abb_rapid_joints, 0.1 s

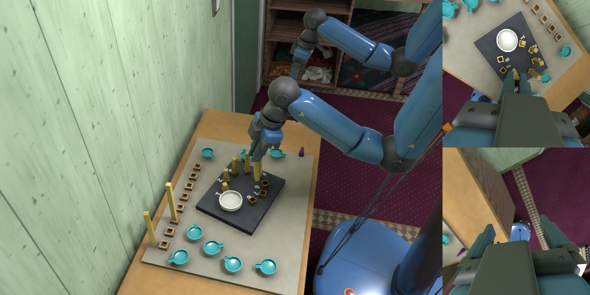R joints -2 10 103 0 -103 2, 523 -201 153, 17 0 -98, 0 -100 0, 94. L joints 11 1 120 -3 -106 33, 465 306 192, 25 11 -96, 70 -71 10, 12. Torso joints 830. Camera 175 1003 935, 36 -63 -69, -88 -47 -3
T_ROB_R: MoveAbsJ [-2.1,9.8,103.3,-0.2,-103.0,1.8], vmax, fine, tool0;
T_ROB_R: g_MoveTo 94.0;
T_ROB_L: MoveAbsJ [11.4,1.5,120.1,-3.2,-106.1,32.6], vmax, fine, tool0;
T_ROB_L: g_MoveTo 12.4;
Set_torso [830.1];

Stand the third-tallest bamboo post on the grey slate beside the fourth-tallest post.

T_ROB_L: MoveAbsJ [8.5,-1.4,122.6,-4.0,-106.8,41.0], vmax, fine, tool0;
T_ROB_L: g_MoveTo 0.4;
